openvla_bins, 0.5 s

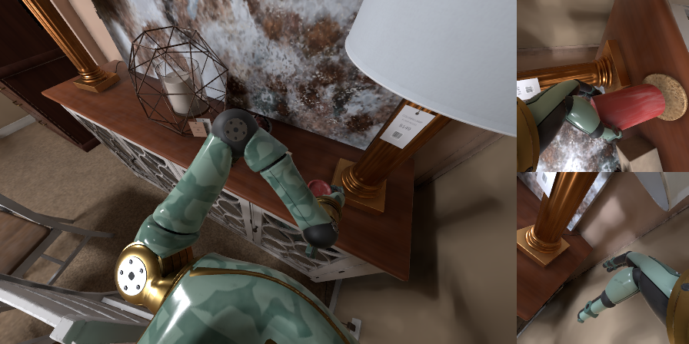R 459 85 252, 0 57 82, 48 -72 50, 81, tips 13 -10 103, 18 89 104, 3 90 105. L 166 62 479, -20 -16 97, -96 23 -16, 59, tips 13 -5 105, 17 -76 105, 3 -76 105. Camera 1469, 0 -57 -82

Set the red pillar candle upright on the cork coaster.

128 128 128 128 128 128 255 128 128 128 128 128 128 128 128 128 126 137 134 128 128 128 140 128 128 128 128 128 128 128 128 128
